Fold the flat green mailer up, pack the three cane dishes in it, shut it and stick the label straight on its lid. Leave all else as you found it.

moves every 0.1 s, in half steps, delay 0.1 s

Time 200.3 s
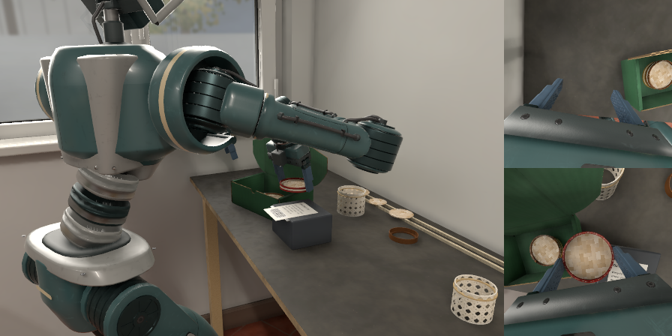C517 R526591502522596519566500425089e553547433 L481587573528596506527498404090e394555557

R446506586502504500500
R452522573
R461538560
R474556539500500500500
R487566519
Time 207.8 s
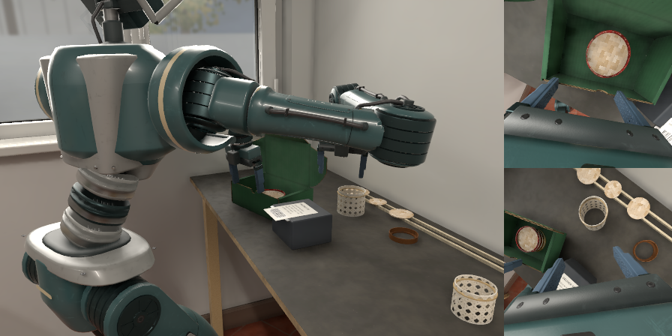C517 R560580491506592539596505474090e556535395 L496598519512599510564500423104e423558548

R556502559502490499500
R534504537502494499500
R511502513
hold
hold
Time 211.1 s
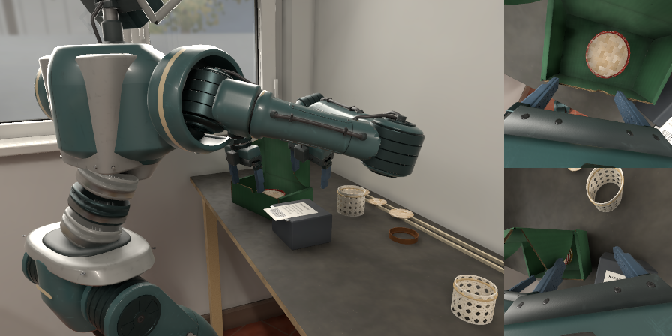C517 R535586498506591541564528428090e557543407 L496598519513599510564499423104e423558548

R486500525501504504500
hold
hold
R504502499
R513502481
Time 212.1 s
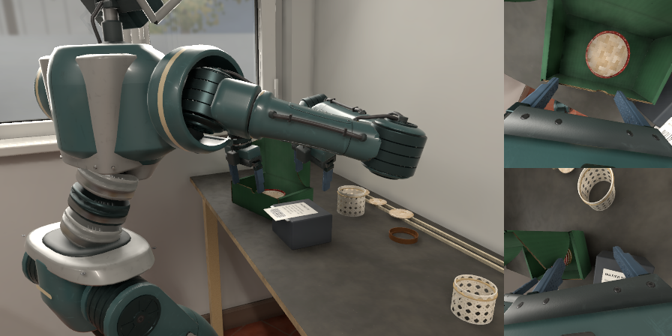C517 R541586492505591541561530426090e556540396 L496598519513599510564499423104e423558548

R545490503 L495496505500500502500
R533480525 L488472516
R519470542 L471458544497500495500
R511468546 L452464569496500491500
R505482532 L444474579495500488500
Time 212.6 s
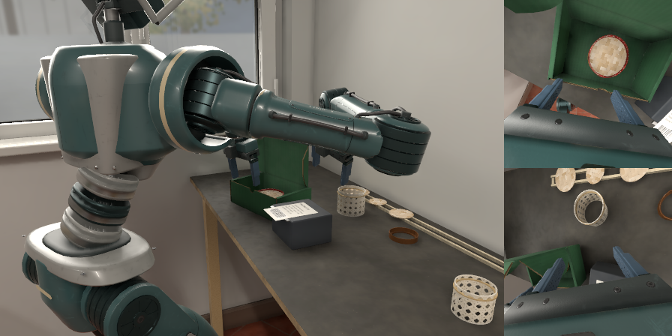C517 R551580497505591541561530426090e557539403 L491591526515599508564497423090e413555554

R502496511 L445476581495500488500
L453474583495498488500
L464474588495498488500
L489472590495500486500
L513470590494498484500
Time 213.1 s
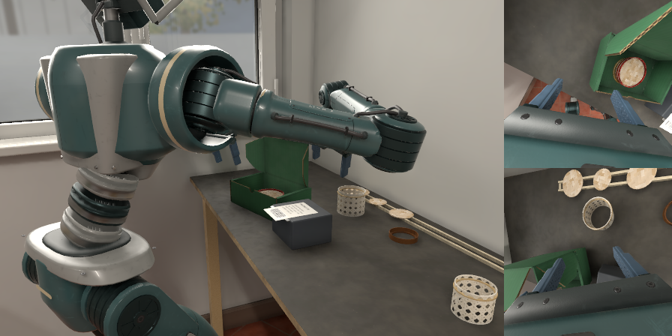C517 R551579500505591541561530426090e557539404 L479584550526596503564485424090e391551559

L537470585494498484500e504482507
L552474572494498484500
L566484543495498486500
L572494515498500491500
L549498502499500496500
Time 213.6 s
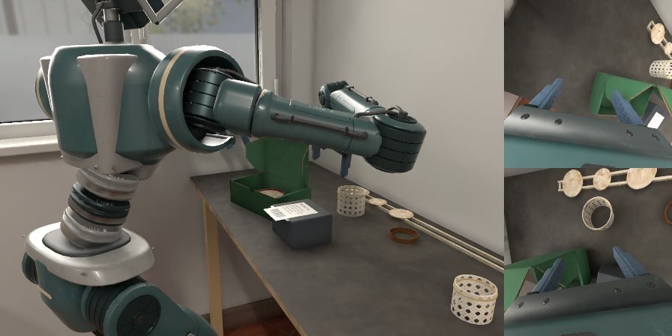C517 R551579500505591541561530426090e557540404 L492578567539592497561471426090e400548559

L516500500
hold
hold
hold
hold
R498500500 L499500498
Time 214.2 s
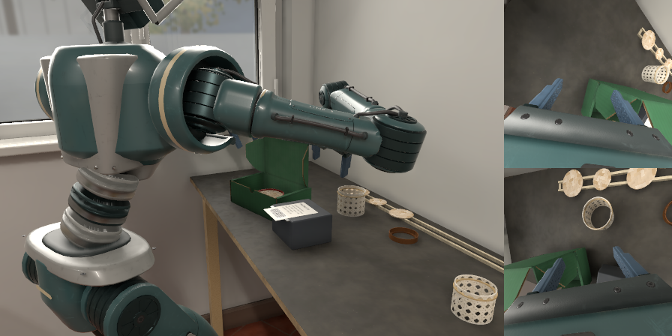C517 R551579500505591541561530426090e557540404 L496577567540591497561471427090e402548559

hold
hold
L498502500
hold
hold
R484500506500502500500 L503500495500504500500
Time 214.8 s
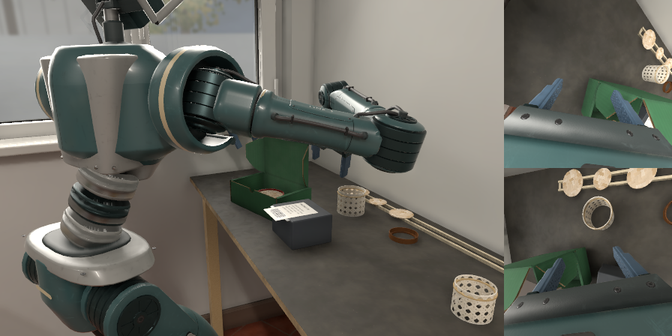C517 R551579500505591541561530426090e557540404 L496577567540591497561471427090e402548559

R470502513500504500500e502502517 L507502487500506500500
R470504515e503498523 L511504480
R474504514e501504521 L510506476
R477506511 L508506475
R482506508 L505508481
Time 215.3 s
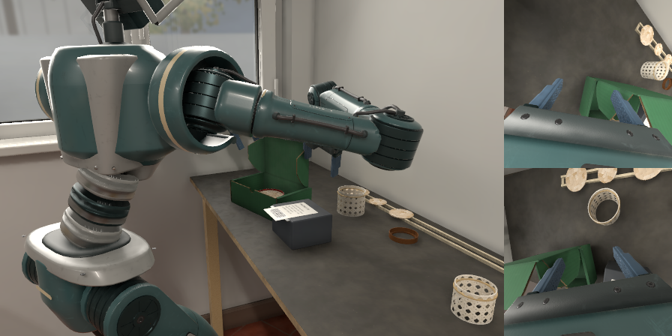C517 R544580503506591541559530425090e557541409 L498578563540591496559471425090e403549558

R490504506 L503506486
hold
hold
R497504503
R496506501 L502506492
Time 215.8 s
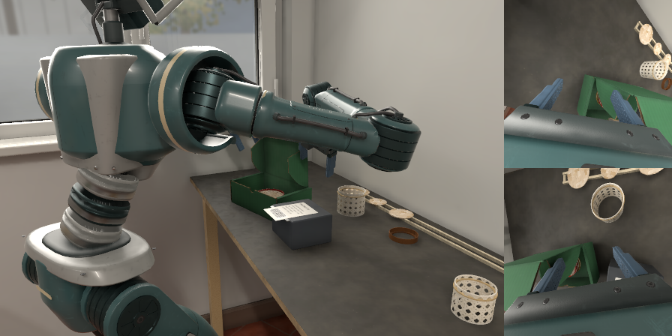C517 R543580503506591541559530425089e557541409 L498578561541591497560470426089e403550558

R483508492 L492510484
R471514483 L480514472
R466520479 L473520467
R464526477 L471526466500504502500
R466532477 L471530466502504509500
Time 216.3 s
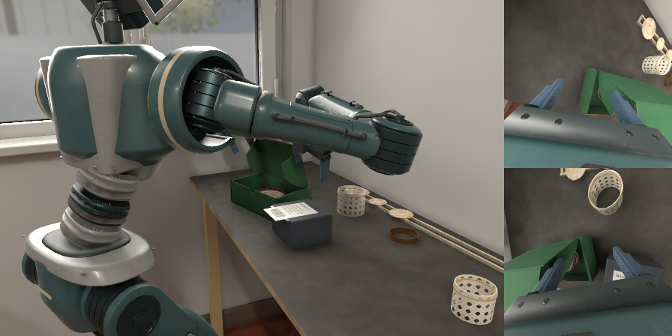C517 R536583498506591541559530425089e557542406 L492581557541591497560470425089e396552558

R468534480496498499500 L472530471506504516500
R474534481488498497500 L476532473509506521500
R478530482479498495500 L478530480511504521500
R482528481473498493500 L479528485510502519500
R483528484471498493500 L481530487510502519500
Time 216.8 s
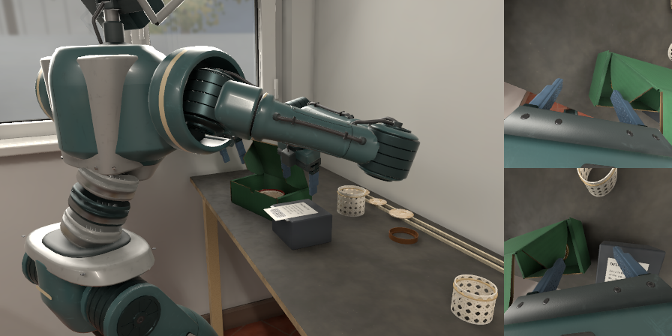C517 R529591493509595529561518423090e556545410 L485589550526596504561486422090e397553558

R487530487471498493500 L484534490511502521500e523496499
R492528492473498491500 L489532493510500519500
R495518495483500494500 L495520497505500512500
L498506500
hold
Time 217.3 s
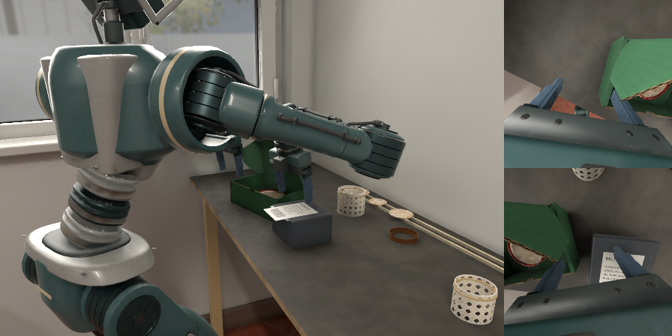C517 R527596491514598511562500422090e555547420 L482595549513599510561500421090e401553557

R502500499 L500500502
R505500495 L496500507
R509500488 L491500512
R515498481 L486496517
R517494480 L483494520
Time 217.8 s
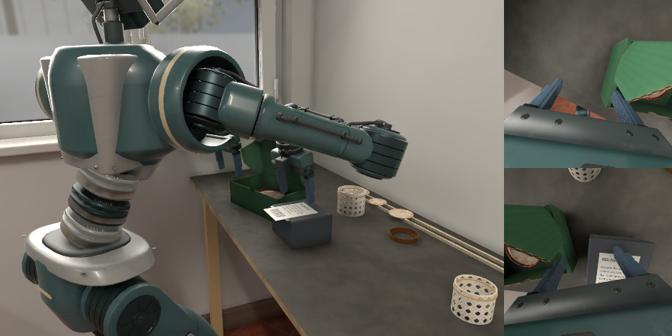C517 R529596488514598511562500422090e556547416 L480595551513599510561500421090e399552558

R512496486 L488496514
hold
R500500500 L500500500
hold
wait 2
R522480477507500504500 L484478525496498493500
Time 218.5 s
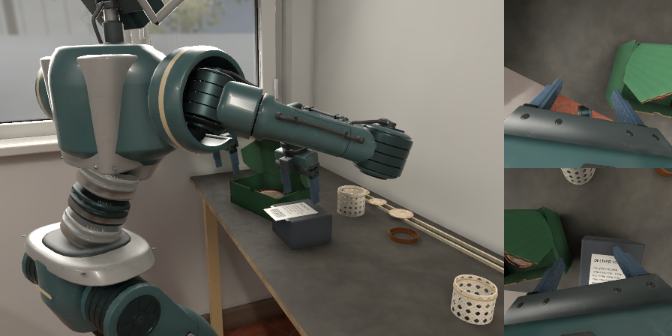C517 R531595486514598511562500422090e556546414 L479594553513599510561500421090e397552558

R545460457515500506500 L474456549492498484500
R558450483523500506500 L501448554489496477500
R562448525527500507500 L539450551487496476500
R562452550527502509500e500478482 L561454546487496476500
R549458559525502508500e503486503 L565460530489498477500
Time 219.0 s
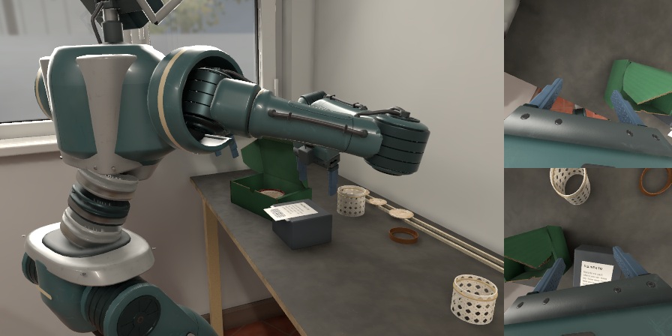C517 R544584485508595529561518423090e556537397 L482582565530595501562481424090e392548560

R518472562519500505500 L559476502492498484500
R488488559512500503500 L553492478496498491500
R478498546 L540498471
R479500528 L523500473
R482500516 L511500480
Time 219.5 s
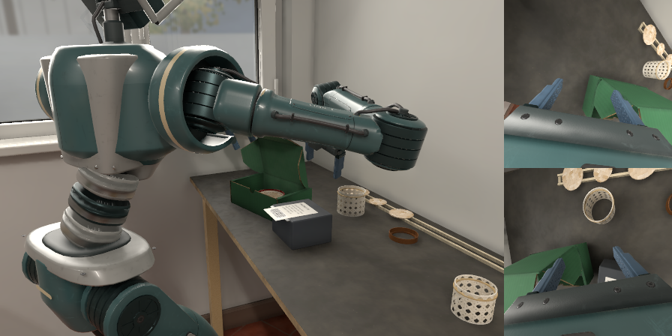C517 R545579500505591540560530426090e557539406 L495578563540591497560471426090e401549559

R490500508 L505502489
R490502508 L507502487
R487502509 L508504485
hold
L504504491
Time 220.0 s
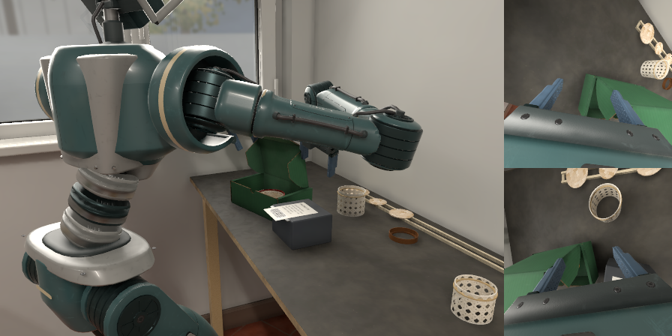C517 R543579502506591540560529425089e557540409 L497578560540592498561471426089e402549559

hold
R493502504 L504504491498502500500
hold
hold
hold
R490502506 L507502489
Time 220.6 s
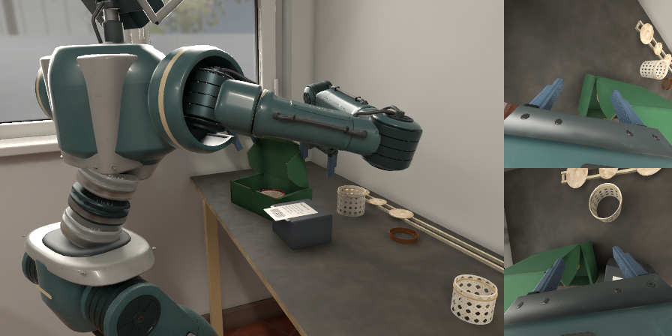C517 R543579502506591540560529425089e557540408 L497578560541591498561471426089e402549558

R488504507 L508504485
R481506502 L501506480
R474510496 L492512473
R467516490 L485516470
R466520488 L483520467
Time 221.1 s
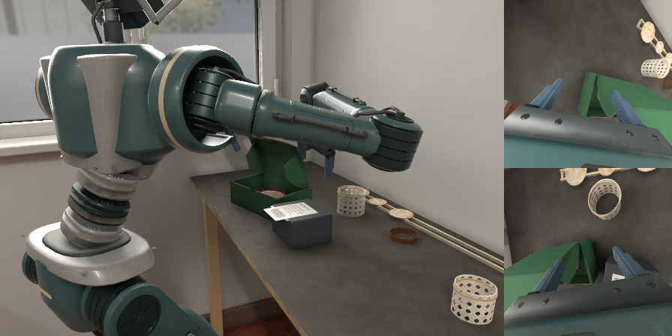C517 R540580500507591540559529425088e557540407 L494579558541591498562471427089e399550558

R464526487 L482524465501504502500e486506499
R464530487 L481526467503504505500e488502499
R467530490492496498500 L483528469506504510500
R469530491485496494500 L485530470507504514500
R473530493481498493500 L488530472508504516500
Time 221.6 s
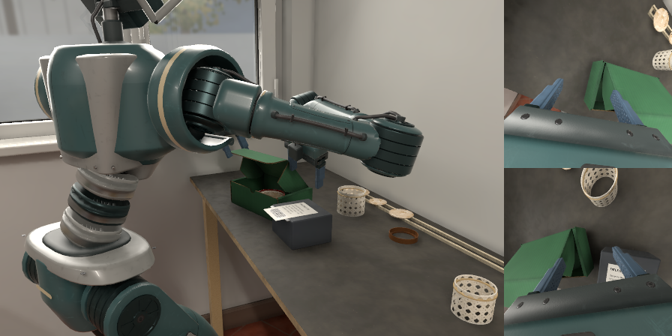C517 R534586494509593536560523424088e557542406 L487584553535594504563480425088e395551558

R473528493481498493500 L490530473509504514500
R476528496482496491500 L492530473507504514500
R478530497482496491500 L495532476507504514500
R479530501483496494500 L497532477507506514500
R483526504487498495500 L501530480505504512500
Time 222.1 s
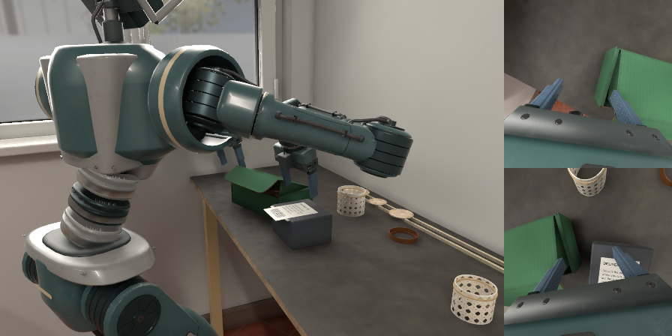C517 R530594491518597518562503422087e556546416 L483591550521597515564498423088e399552558

R486516507492498498500 L504522483502504507500
L506510485498504501500
R487500509
hold
L508504485
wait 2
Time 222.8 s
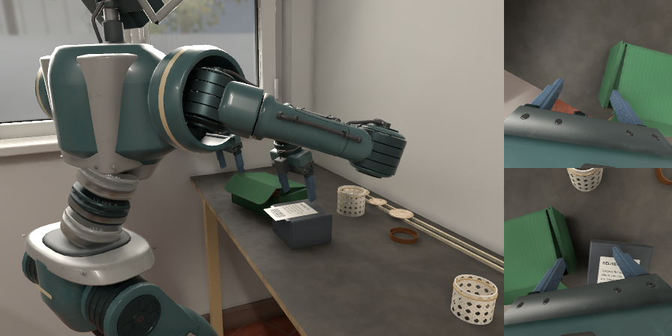C517 R530596491521597513562497421088e556547419 L483594550518597517564502423088e400552557

R496500501 L499504494
R504498493 L493502502
R512494482 L485498513
R518490476 L480492522
R512494482 L486494515
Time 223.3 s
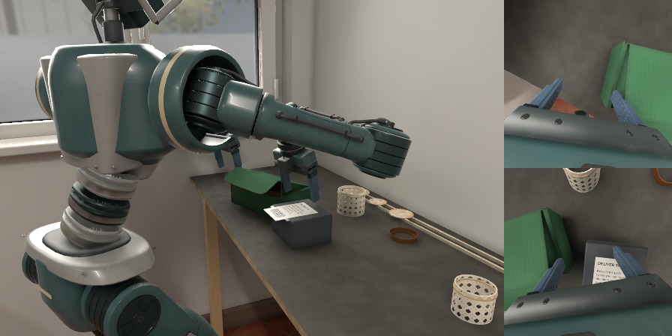C517 R532594487519597515563500422090e556545413 L480593553518597515563500422090e396552558

L495498505
hold
hold
R508498508502484500500 L500478502503514503490
R517496514506468499500 L497456503507530506500
R520496517506464499500 L497450503509534506500
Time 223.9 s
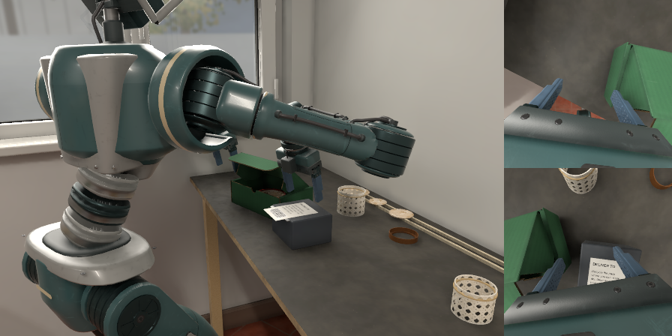C517 R534594488517597518569501428090e557544410 L479589553518597515557502418084e396549559

R520496517506464499500e502486482 L500450502509534506500
R518496519508464500500e502484482 L500452500507534506500
R517498516507464498500 L503454497507536504500
R511498515507464498500 L506460493509536506500
R504498515506466499500 L509466488507534506500
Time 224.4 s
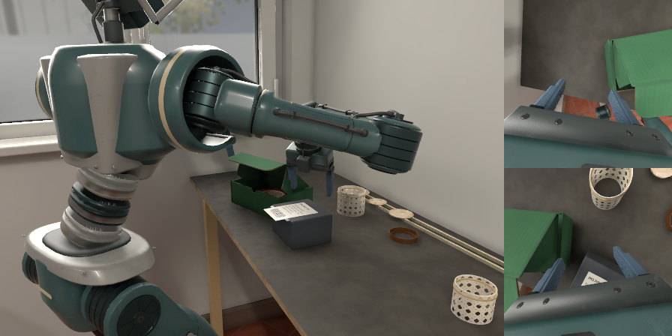C517 R539593492510595529590504456090e557541406 L479576553519597517526512404080e398541561

R501500515506466499500 L513472481507534506500
R494502515506464499500 L517478473509534506500
R490504514506464499500 L522482468509534506500
R488504514508464500500 L525486465507534506500e535482498
R489504512508464500500 L528492461507534506500
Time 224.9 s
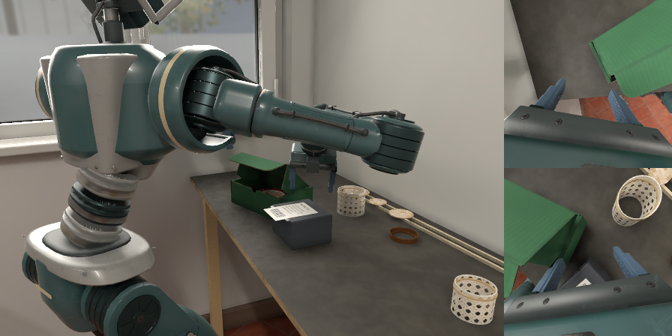C517 R538594497499593536599505489090e557541404 L484569546519596518492520402080e406537561

R491502512507464498500 L530492460507534504500
R491502512507464498500 L531492458507534504500
R488502514506464499500 L533494457507534506500
R489504512506466499500 L537498451509534506500
R489504512506466499500 L541502448509534504500
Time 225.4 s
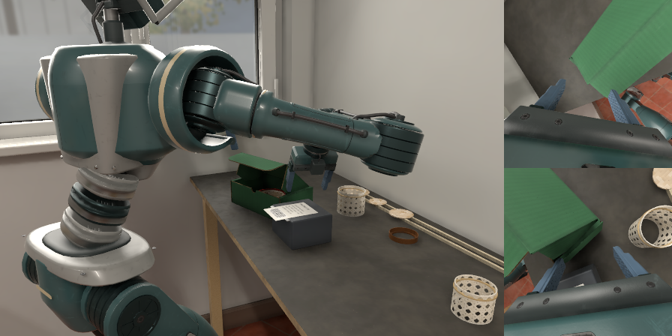C517 R535594500486591540597504524090e557542405 L492567534520596519459526412080e419534559

R489504512506464499500 L546506445507534504500
R489502512506464499500 L551508442507534506500
R489504510506464499500e503496515 L553510441507536506500
R489506510506466499500e501502513 L551510444507534504500
R492512508506472499500e499506512 L531506464506520501500
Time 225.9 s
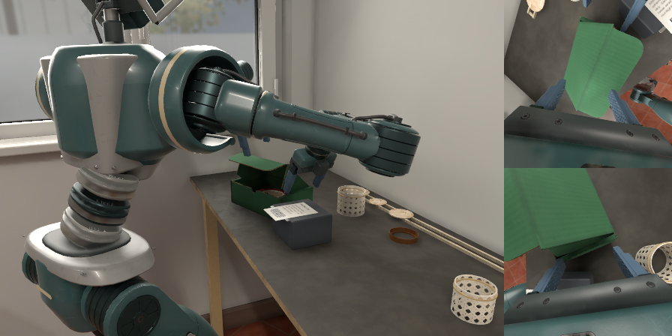C517 R532596503473588538583502555090e557543409 L506569519522596519432529433080e435533551

R495522505502480499500e498510510
R497526503
R500526502
R500518498500500500500
hold
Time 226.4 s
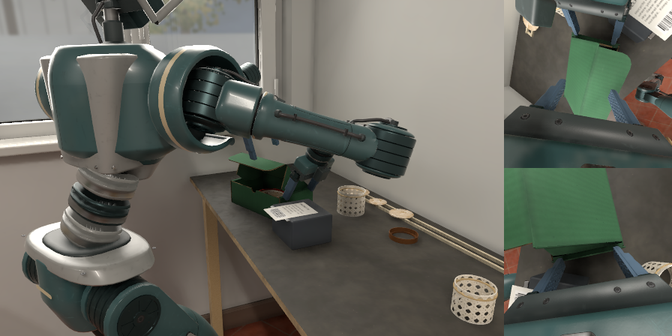C517 R531600504468588536576500565090e556545411 L508570515523595520428530438080e437532550

hold
hold
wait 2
L503500503
hold
hold
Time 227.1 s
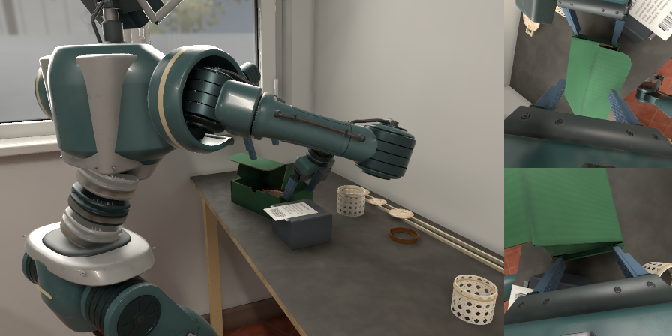C517 R531600504468587537576501565090e556545410 L508570516523595520428530437080e437532550

hold
L500518500
L498534500
L501540504
L504536507
L508536510
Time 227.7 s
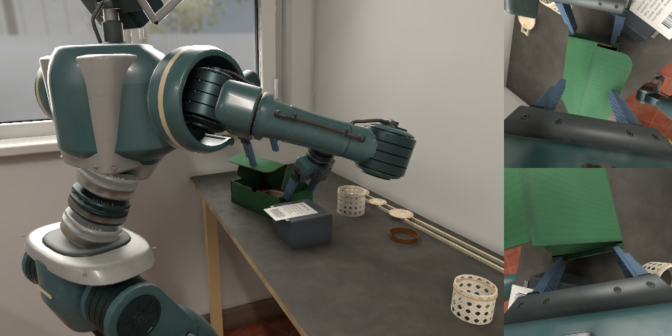C517 R531600504468587537576501565090e556545410 L508576516523595520428530437080e436536549

L510536511500502502495
L514534512
L514534512500500500491
L512536511
L508536508502500499495
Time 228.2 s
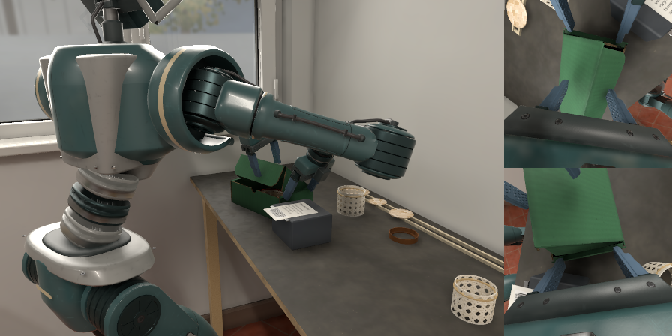C517 R531600504468587537576501565090e556545410 L511586518522596519427529438070e436541548

L501534502
L495532497500500500512
L491522494494500507500
L488510491489500512524e502500499
L488506489489500512500e504496499
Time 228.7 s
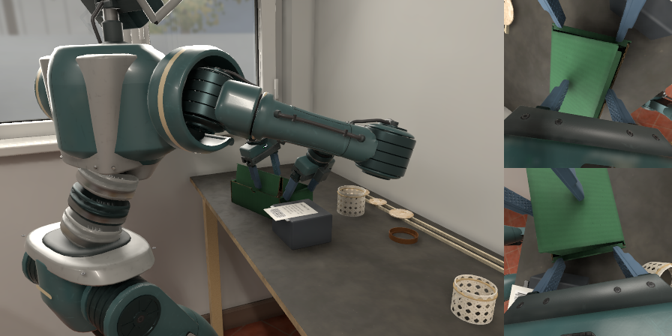C517 R531600504468587537576501565090e556545410 L510593518519597516427525437078e435543548

L488510489491500510509
L488516489494500509500
L490522489494500507500
L494526492
L495526495
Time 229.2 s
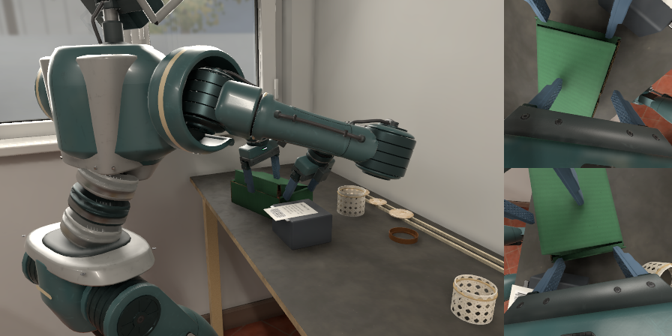C517 R531600504468587537576501565090e556545410 L507596515512599511425516435092e435545547

L495526497
L497526497
L497518497
hold
hold
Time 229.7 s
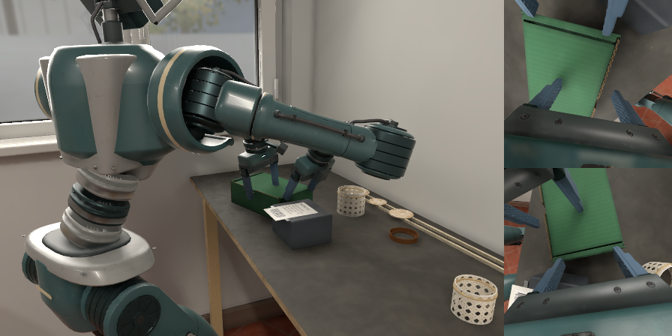C517 R531600504468587537576501565090e556545411 L507600515513599511426517436092e434547547

R510486492499502498460 L499482498502500499460
R524458485499506498500 L497456497506500493460
R544434480499516496500 L499444498514500483460
R562434474497524497500 L497452495520500476460
R570436474496528499500 L499458496523500475467
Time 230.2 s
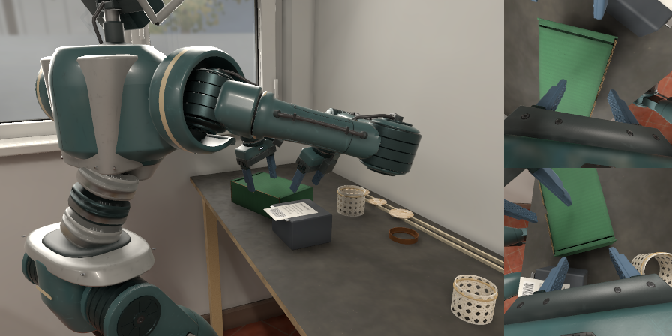C517 R538590501472588538581500559067e557539404 L506591514522596519428530437068e433543549

R568440475496526499500 L499462498523500475500
R539466485496516499500 L498476500514500485500
R514490495
R502500500
hold
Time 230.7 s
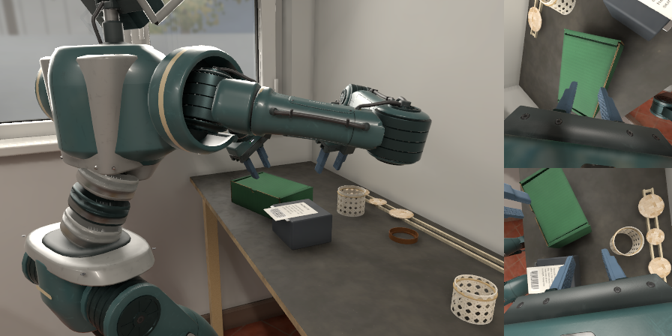C517 R549580496479590539589501545050e557535400 L506585514536588531433548442040e433541550

hold
hold
L500502498
L499502498
hold
hold
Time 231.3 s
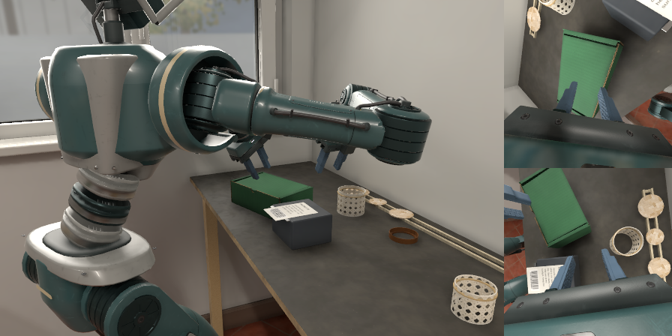C517 R549580496479590539589501545050e557535400 L506585514536588531433547442040e433541550

hold
B497501496
B490505484
B479510467
B470514452
B463518441
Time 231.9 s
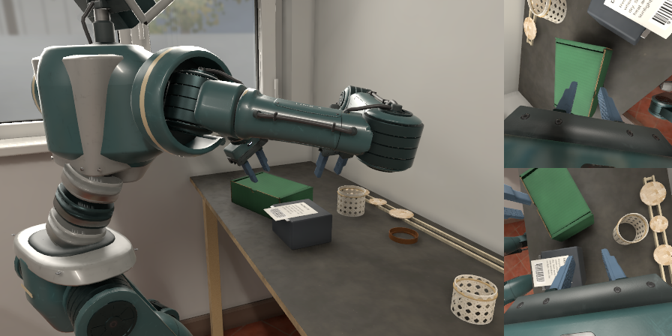C517 R545580481482590541593501537050e545535385 L504585503538588528428547449040e435541546

B460520436
B461519437
B465517443
B471514452
B479510467
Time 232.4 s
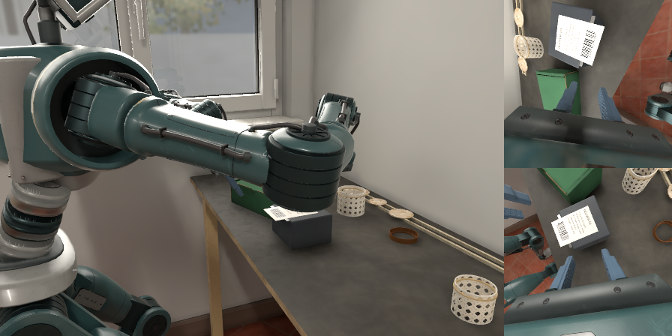C517 R531580446492589544599501515050e509535352 L495585476544588519419547466040e437541533

B490505484
hold
hold
hold
hold
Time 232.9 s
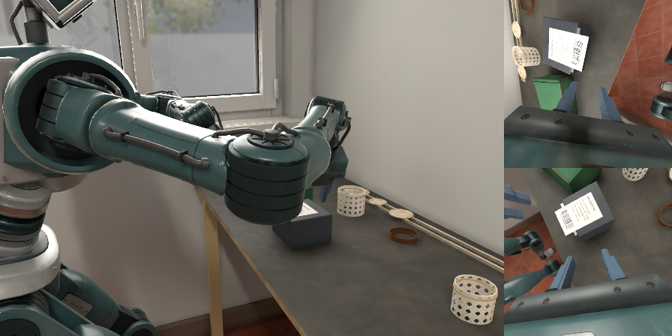C517 R528580442493590544599501512050e504535349 L494585473544588517418547468040e437541532

hold
hold
L505504495505500487500
L511506488511500472500
L512506484512500466500
L512506484512502466500
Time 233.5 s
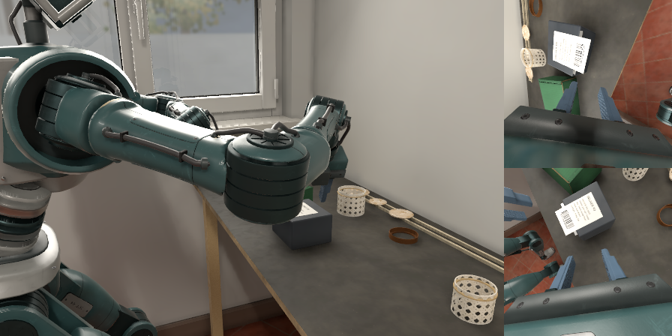C517 R528580442493590544599501512050e504535349 L495586471556580522425560471040e438542530

L512504486514502468500
L512504486514500468500
L510504486512500468500
L510504486512500468500
L510504486512500468500
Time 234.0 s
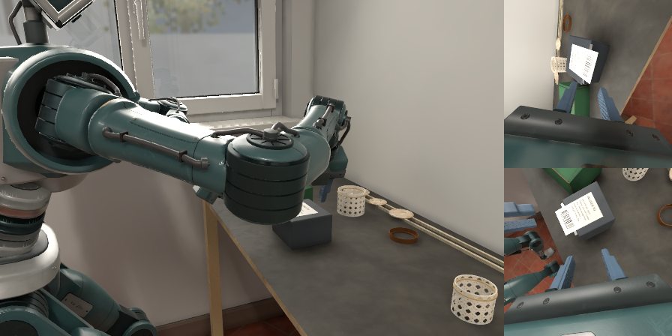C517 R528580442493590544599501512050e504535349 L498587467577556530448583480040e441546524

L510504484512502468500e514510468
L510504486514500468500e514510466
L508502485511500470500e512512468
L502502490507502481500
L500500498
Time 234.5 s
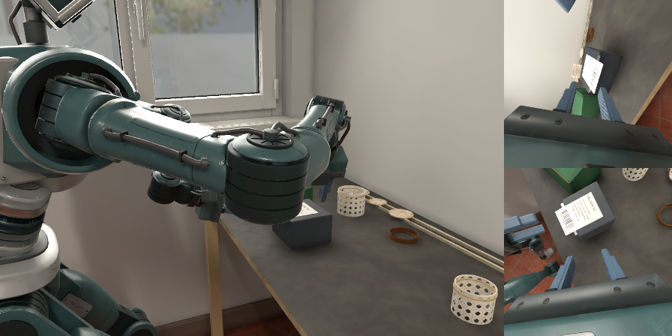C517 R528580442493590544599501512050e504535349 L500588463590528534474596490040e444549516

hold
hold
hold
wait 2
L502498500
hold
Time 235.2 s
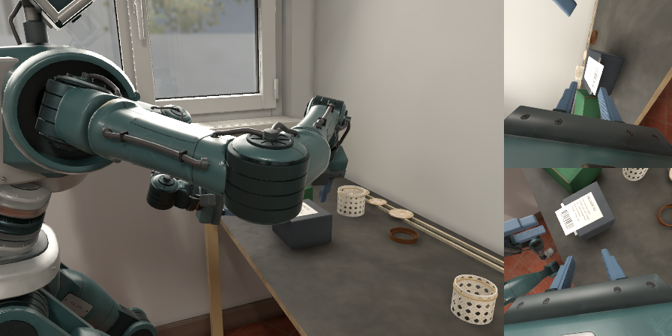C517 R528580442493590544599501512050e504535349 L501588463590527534475596491040e444549516

L500500500
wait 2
L515520506500498500495
L531536509
L534534512500500500495
L532524512
